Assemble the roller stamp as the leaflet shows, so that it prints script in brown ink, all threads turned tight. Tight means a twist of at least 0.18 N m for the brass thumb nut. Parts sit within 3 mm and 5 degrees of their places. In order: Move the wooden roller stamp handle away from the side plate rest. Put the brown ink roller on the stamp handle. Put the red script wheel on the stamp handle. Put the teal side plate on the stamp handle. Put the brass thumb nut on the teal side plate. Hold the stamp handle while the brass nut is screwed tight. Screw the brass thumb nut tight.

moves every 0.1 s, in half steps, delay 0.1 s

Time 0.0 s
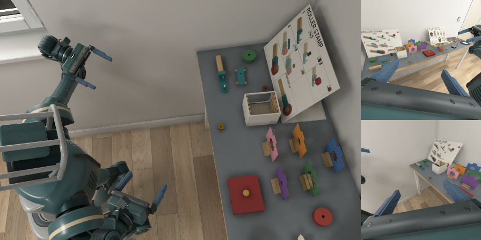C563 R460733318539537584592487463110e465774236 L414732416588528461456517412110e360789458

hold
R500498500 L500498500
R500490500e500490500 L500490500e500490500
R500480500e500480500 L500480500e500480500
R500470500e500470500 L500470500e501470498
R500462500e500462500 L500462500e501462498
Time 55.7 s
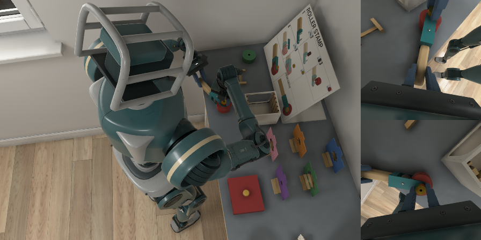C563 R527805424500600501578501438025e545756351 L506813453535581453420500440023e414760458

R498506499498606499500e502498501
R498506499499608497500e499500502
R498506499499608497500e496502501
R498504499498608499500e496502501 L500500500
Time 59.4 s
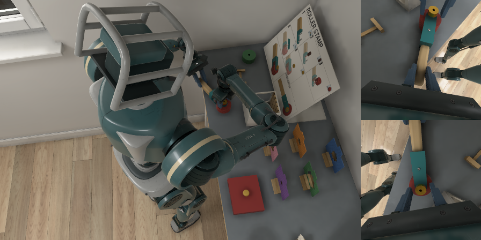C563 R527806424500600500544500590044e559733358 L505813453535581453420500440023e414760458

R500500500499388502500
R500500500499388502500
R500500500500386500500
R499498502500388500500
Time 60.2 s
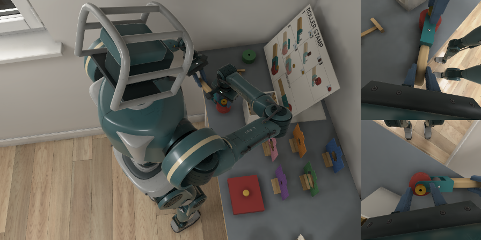C563 R526805424500600500411500546044e560725362 L505813453535581453420500440023e414760458

R500500500500388500500
R499500502500410500500
R502500501500456500500
R500500500
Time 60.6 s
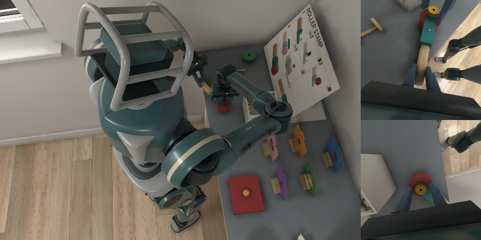C563 R527806424501600500401501488044e560722363 L505813453535581453420500440023e414760458

hold
R500500500500500500460
R500500500500500500460
R500500500500500500460
R500500500500500500466
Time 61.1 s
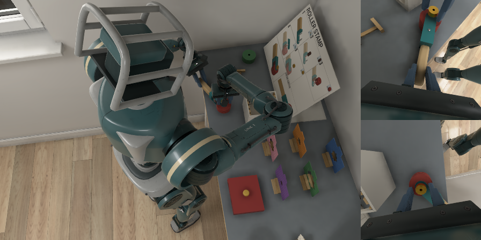C563 R527805424500600500401500487026e560722363 L506813453535581453420500439023e414760458

hold
hold
R500500500500526500500
R500500500500570500500
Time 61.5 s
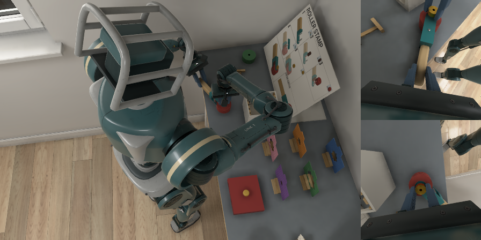C563 R527806424500600500401500489025e560722363 L506813453535581453420500439023e414760457

R500500500500602500500
R500500500500612500500
R500500500500614500500e499522489
R500500500500616500500
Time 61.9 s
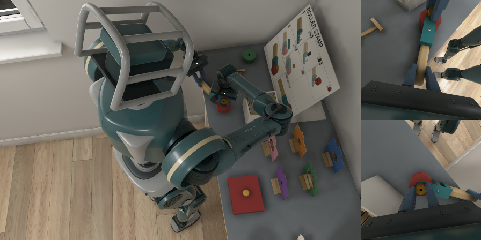C563 R527805424500600500418500557025e560726361 L505813453535581453420500440023e414760458

R500500500500616500500
R500500500500614500500
R498500499500614500500
R498500499500614500500
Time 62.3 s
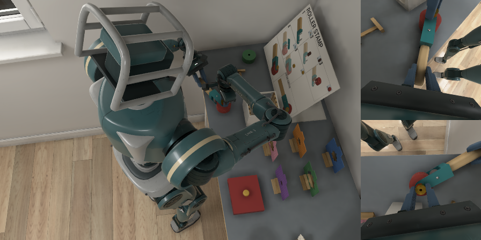C563 R527805424500600500487500599025e560730359 L505813453535581453420500440023e414761458

R498500499500614500500
R499500502498614499500
R499500502498614499500
R499502502500616500500
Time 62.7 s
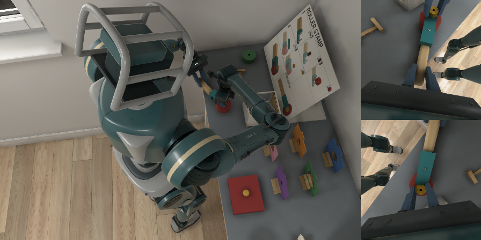C563 R527805424499600500565501576025e559734358 L505813453535581453420499439023e414761458

R500502500501612498500e489530488
R500502500501614498500
R500502500500616500500
R500502500500616500500
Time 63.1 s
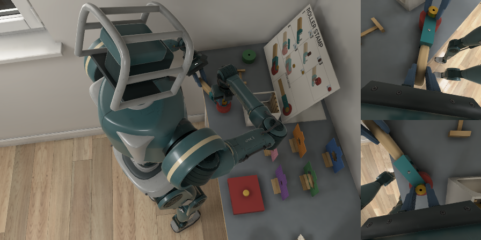C563 R526805424499600500600501504025e557740355 L505813453536581453421500439023e414760458

R500502500501614498500
R500502500499614497500
R500502500499614497500
R500502500499614497500
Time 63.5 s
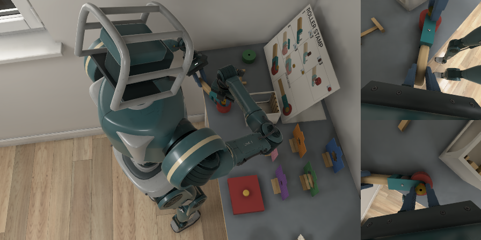C563 R526805424499600501571501429025e554746354 L505813453536581453421500439023e414760457

R501502498499614497500
R501502498498614499500
R501502498498614499500
R501502498499614497500
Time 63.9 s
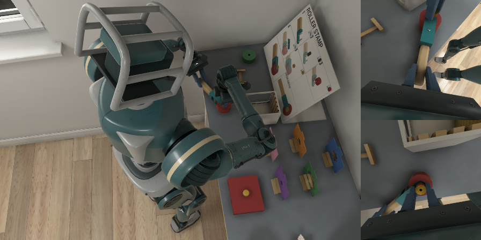C563 R526805424500600501495501400025e549752352 L506813453535581453421499439023e414761457

R501502498499612497500e466534493
R501502498498614499500
R501502498498590499500
R501502498498544499500
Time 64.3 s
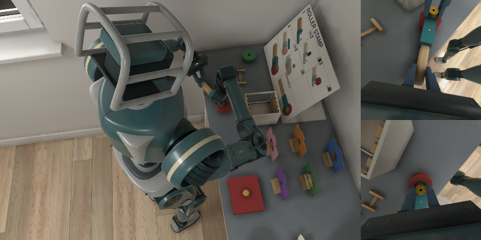C563 R526805424500600501421500439025e543758351 L506813453535581453420500440023e414760457

hold
hold
R501502498498500499519
hold
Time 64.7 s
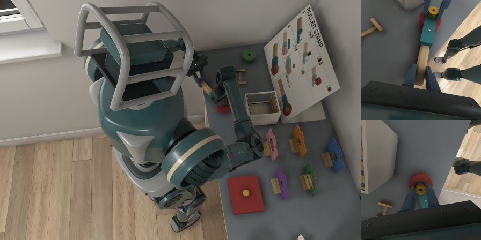C563 R527805424500600500417500444027e542758351 L506813453535581453420500440023e414760457

hold
hold
R499500502500492500500
R499500502502454501500
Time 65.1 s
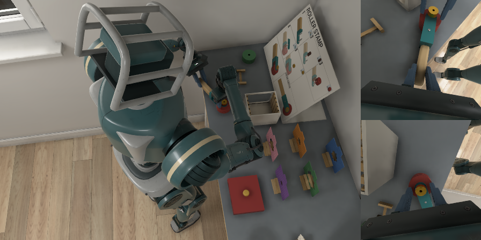C563 R527806424500600500417500444044e542758351 L505813453535581453420500440023e414760457

R500500500502412501500
R502498501500390500500
R500498500499388502500
R500500500499388502500
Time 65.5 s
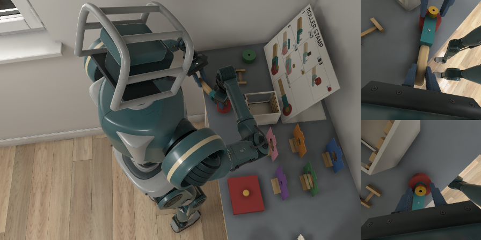C563 R527806424501600500466501406044e548753352 L505813453535581453420500440023e414760457

R500500500499388502500
R500500500500386500500
R500500500500386500500
R500498500499388502500
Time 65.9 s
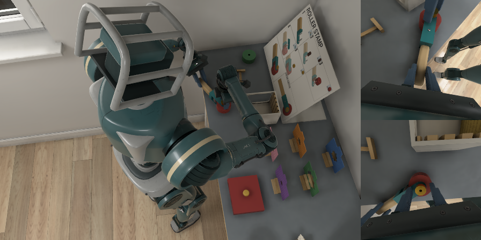C563 R527806424501600500545500411044e553746353 L505813453535581453420500440023e414760458

R501498503499388502500
R500500500499388502500
R500500500501388503500
R500500500501388503500
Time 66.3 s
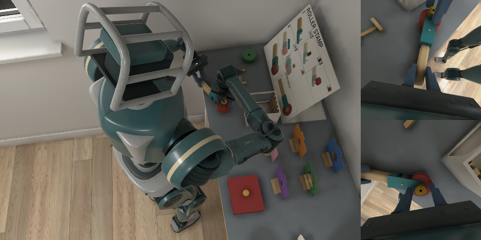C563 R526806424500600500596500473044e557740355 L505813453535581453420500440023e414760458

R500498500500388500500
R500498500500386500500
R500500500499386502500
R500500500499388502500
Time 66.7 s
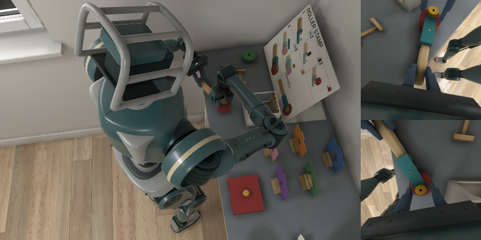C563 R527806424500600500585500552044e559735357 L505813453535581453420500440023e414760458

R499500502500388500500
R500500500500386500500
R500500500499388502500
R500498500499388502500
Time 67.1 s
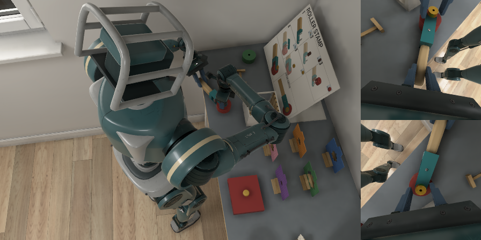C563 R527806424500600500519500598044e560730359 L505813453535581453420500440023e414760458

R500498500500388500500
R500500500500388500500
R500500500499388502500
R502500501500388500500
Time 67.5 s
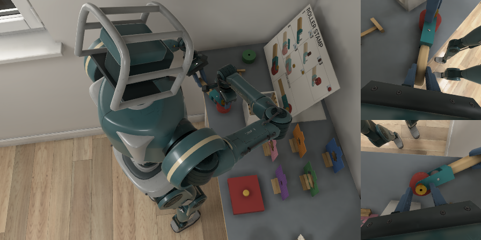C563 R526806424500600499442500581044e560726361 L505813453535581453420500440023e414760458

R500500500500386500500
R499500502500386500500
R499500502499396502500
R500500500500434500500
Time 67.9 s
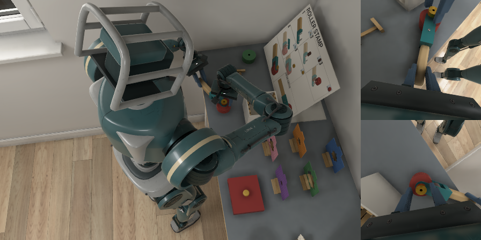C563 R527806424500600500401500513044e560723363 L505813453535581453420500440023e414760458

R500500500500474500500
R500500500
R500500500500500500460
R500500500500500500460
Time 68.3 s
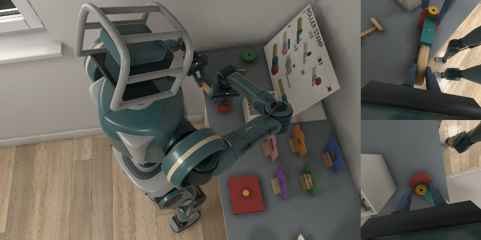C563 R527806424500600500400500493044e560722363 L505813453535581453420500440023e414760458

R500500500500500500460
R500500500500502500466
hold
R500500500500500500500
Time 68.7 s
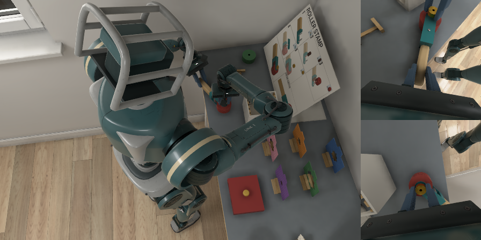C563 R527806424500600500400500493025e560722363 L506813453535581453420500439023e414760457

R500500500500506500500
R500500500500546500500
R500500500500588500500
R500500500500610500500
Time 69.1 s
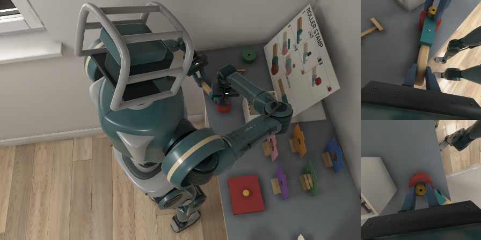C563 R527806424500600500401500515025e560723362 L506813453535581453420500439023e414760457

R501500498500614500500
R501500498500612500500e499524489
R500500500500614500500
R500500500500616500500
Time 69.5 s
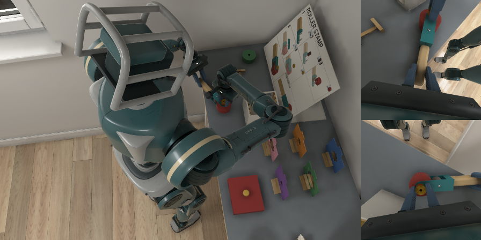C563 R527806424500600500452500588025e560728360 L505813453535581453420500440023e414761458

R500500500498614499500
R500500500498616499500
R500500500499614497500
R501500498501614498500
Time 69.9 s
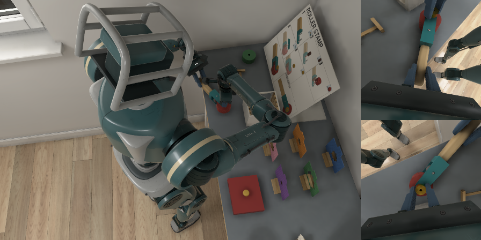C563 R527806424499600500523500597025e559732359 L505813453535581453420499439023e414761458

R501500498500614500500
R500500500500612500500
R500500500500614500500
R500500500500614500500
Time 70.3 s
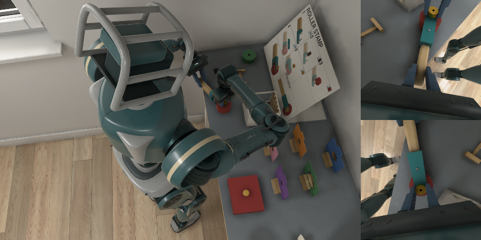C563 R527806424499600500587500549025e558736357 L506813453535581453420500440023e414761458

R500500500500614500500
R500500500501614498500e485532489
R501500498499614497500
R501502498498612499500
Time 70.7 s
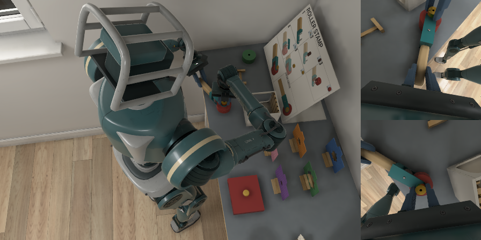C563 R526806424499600501595501468025e556742354 L506813453535581453420500440023e414760457

R502502501498614499500
R501502498499614497500
R501502498499614497500
R501502498499614497500
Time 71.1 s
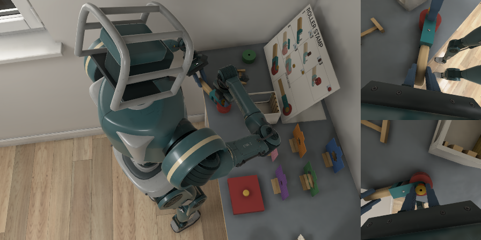C563 R527806424500600501541501409025e552748353 L506813453535581453420500440023e414760457

R501502498498614499500
R501502498498614499500
R501502498498614499500
R501502498498614499500
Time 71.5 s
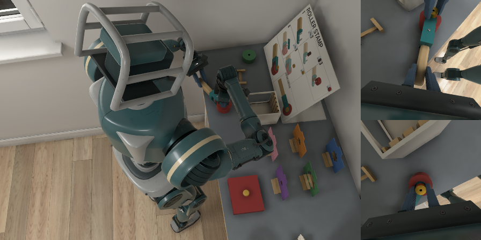C563 R527805424500600501460501409025e547754351 L506813453535581453420500440023e414761457

R501502498498606499500
R501502498498566499500
R501502498498526499500
hold
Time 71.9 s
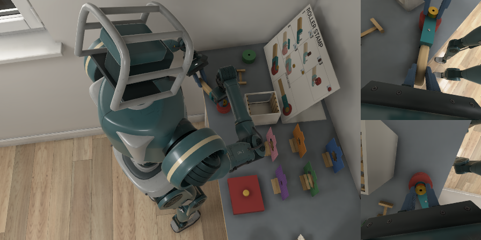C563 R527805424500600501415501448025e543758350 L506813453535581453420500440023e414761457

hold
R501502498498498499519
hold
hold
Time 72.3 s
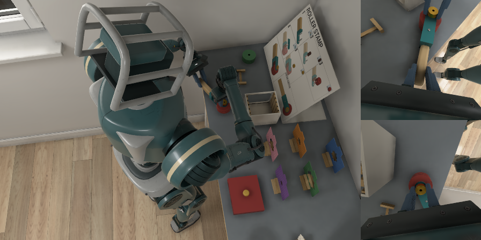C563 R527806424500600500414500449034e543758350 L505813453535581453420500440023e414760458

hold
R500500500500492500500
R500500500500454500500
R499498502500414500500
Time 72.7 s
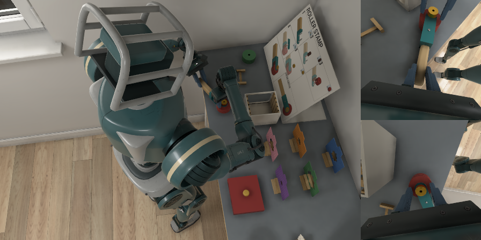C563 R527806424500600500417500444044e544757351 L505813453535581453420500440023e414760458

R499498502499392502500
R500500500499386502500
R500500500499386502500
R499498502501390503500
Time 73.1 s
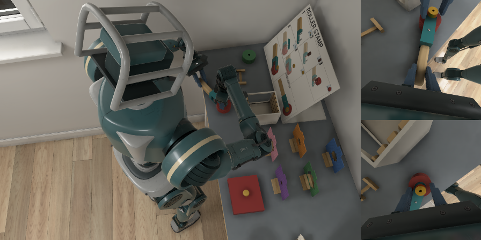C563 R527806424500600500481500402044e550750352 L505813453535581453420500440023e414760458

R501498503502388501500
R500500500500388500500
R500500500500386500500
R500500500499388502500
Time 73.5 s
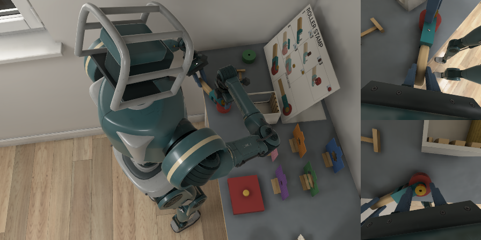C563 R527806424500600500558500419044e554744354 L505813453535581453420500440023e414760458

R500500500499386502500
R500500500499388502500
R500498500500388500500
R500498500500388500500
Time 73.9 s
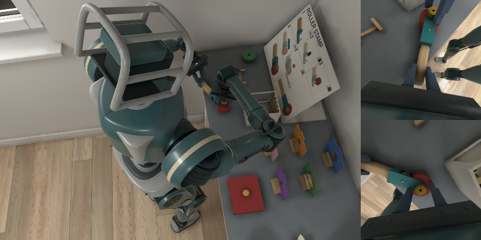C563 R527806424500600500599500488044e557739356 L505813453535581453420500440023e414760458

R500500500499386502500
R499500502499388502500
R500500500499388502500
R500498500499388502500
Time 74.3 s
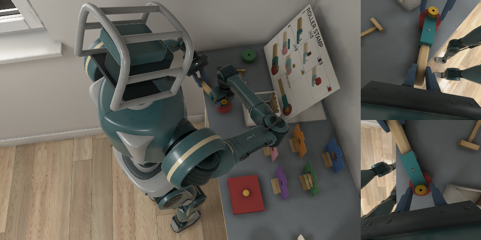C563 R527806424500600500576500565044e559733358 L505813453535581453420500440023e414760458

R502498501500390500500
R499500502502388501500
R500500500499386502500
R500500500499386502500
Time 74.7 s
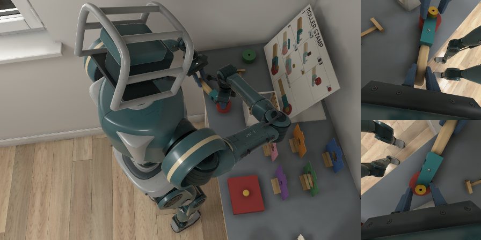C563 R527806424500600500505500600044e560729360 L505813453535581453420500440023e414760458

R499500502500388500500
R500500500500388500500
R500498500500388500500
R500500500499386502500
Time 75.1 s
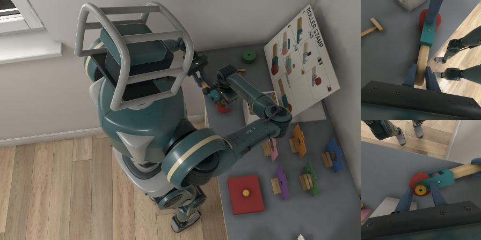C563 R527806424500600500430500572044e560725362 L505813453535581453420500440023e414760458

R500500500500386500500
R500500500500394500500
R500500500500432500500
R499500502500474500500
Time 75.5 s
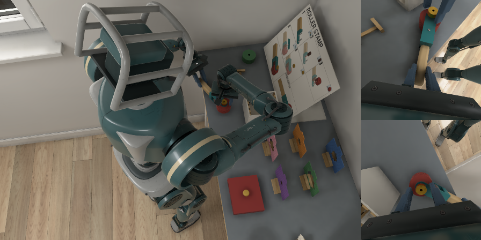C563 R527806424500600500400500503044e561722363 L505813453535581453420500440023e414760458

R500500500
R500500500500500500460
R500500500500502500460
R500500500500502500460
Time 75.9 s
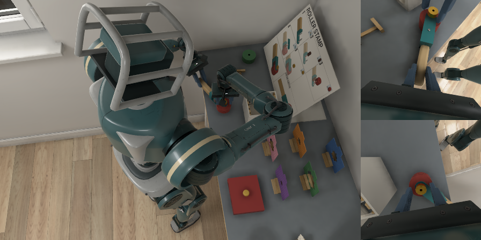C563 R527806424500600500400500498038e561722363 L505813453535581453420500440023e414760458

R500500500500500500466
hold
hold
R500500500500508500500
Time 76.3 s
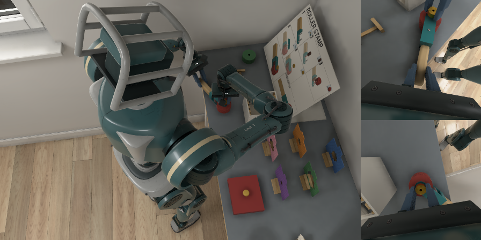C563 R527806424500600500400500498025e561722363 L506813453535581453420500439023e414760457

R500500500500546500500
R500500500500588500500
R501500498500608500500
R501500498500612500500e499522491
